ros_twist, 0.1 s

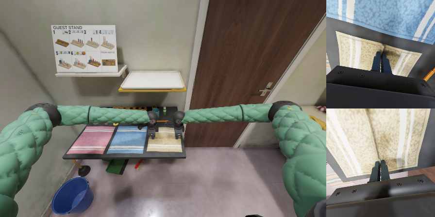R 658 -199 16, 1 0 -100, 99 -14 1, 5. L 686 -17 16, 1 0 -100, 99 -14 1, 4. Base. Head -9 37. Camera 151 -15 709, 78 -12 -61, -15 -99 0

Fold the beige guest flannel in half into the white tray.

right_twist: {linear: {x: 0.000, y: 0.000, z: 0.015}, angular: {x: -0.03, y: 0.00, z: 0.00}}
right_gripper: {position: 0.000}
left_twist: {linear: {x: 0.000, y: 0.000, z: 0.000}, angular: {x: 0.00, y: 0.00, z: 0.00}}
left_gripper: {position: 0.000}
cmd_vel: {linear: {x: 0.000, y: 0.000}, angular: {z: 0.00}}
head: {pan: 0.00, tilt: 0.00}
